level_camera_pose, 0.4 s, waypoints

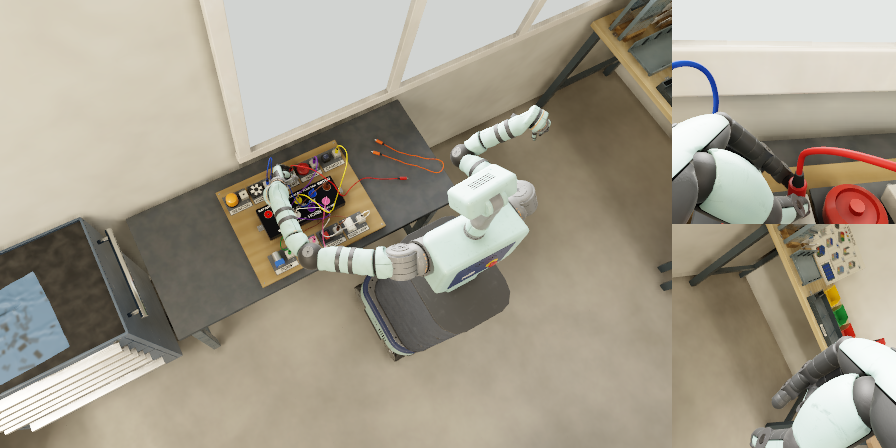R 895 1635 959, 16 97 -20, 79 0 61, 11, tips 13 23 104, 13 55 105, 5 37 62. L -47 1810 864, 58 69 43, 65 -7 -76, 0, tips 11 -30 104, 13 -49 106, 6 -38 52. Base. Camera 2694, 7 94 33, 100 -7 0
R724909490516597480579500561011t500500500i500500500m500500500 L488952466558569543565493424000t500500500i500500500m500500500 B500500500

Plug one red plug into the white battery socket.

Ri499501500 L489956465558569543564493424000t504478490i504523489
